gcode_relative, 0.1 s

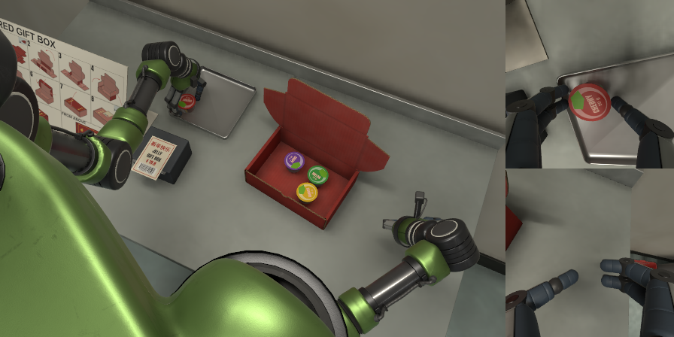R 575 -302 122, 57 0 -82, 41 -87 29, 28, tips 0 -23 129, 12 22 130, -12 22 130. L 542 408 31, -15 2 -99, 98 -13 -15, 61, tips 0 40 145, 12 -38 147, -12 -38 147. Base. Camera 59 -251 1147, 34 30 -89, 62 -79 -2

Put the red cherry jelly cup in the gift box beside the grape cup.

T1 G91 G1 X0.0 Y0.0 Z0.0 A0.0 B0.0 C0.0 S27.7
T2 G91 G1 X0.0 Y0.0 Z0.0 A0.0 B0.0 C0.0 S53.9
T2 M100 (thumb) 0.0 -4.7 0.0
T2 M100 (index) 0.0 5.4 0.0
T2 M100 (middle) 0.0 5.3 0.0
